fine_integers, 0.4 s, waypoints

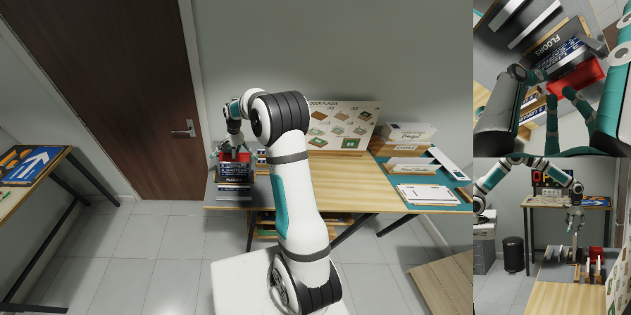R 652 34 201, -1 0 -100, 97 -25 -1, 32, tips 0 -24 146, 113 -37 129, 14 20 146, -14 19 146, -112 -36 130. Camera 22 169 871, 66 -15 -74, -23 -97 0
65227,3410,20113,-24779,-19250,129,3249,0,-2448,14637,11250,-3653,12948,1411,1982,14612,-1397,1942,14620,-11180,-3639,13015

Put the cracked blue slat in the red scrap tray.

65280,3455,15647,-24811,-19275,75,3327,0,-2434,14632,11260,-3648,12941,1412,2013,14540,-1353,1918,14567,-11319,-3626,12874
